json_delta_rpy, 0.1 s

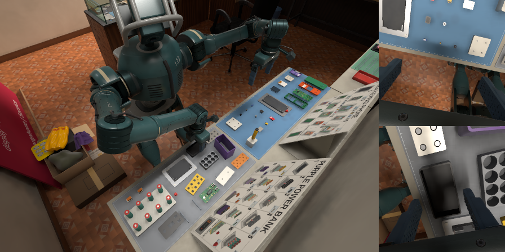R 343 -27 47, -1 2 -100, 100 0 -1, 60. L 352 336 234, 0 0 -100, 0 -100 0, 110. Base. Camera 669 -351 778, -46 40 -79, 66 75 0

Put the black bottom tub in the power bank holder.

{"right": {"position": {"x": 0.0, "y": 0.0, "z": -8.0}}}
